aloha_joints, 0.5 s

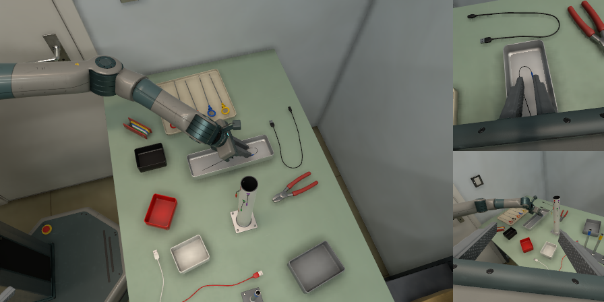R joints 8 65 57 134 -58 86 22, 371 -366 483, 60 69 -41, 62 -72 -31, 128. L joints 70 13 -81 63 -139 64 58, 861 68 32, 57 1 -82, 1 -100 0, 19. Torso joints 719. Camera 644 -453 1063, 13 46 -88, 96 -27 0
[1.214, 0.221, -1.419, 1.097, -2.426, 1.108, 1.020, 0.15, 0.138, 1.142, 0.993, 2.341, -1.016, 1.507, 0.391, 1.00, 0.719]

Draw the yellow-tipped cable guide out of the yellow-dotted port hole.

[1.320, 0.283, -1.374, 1.270, -2.313, 1.211, 0.921, 0.18, 0.137, 1.142, 0.994, 2.340, -1.016, 1.508, 0.391, 1.00, 0.719]
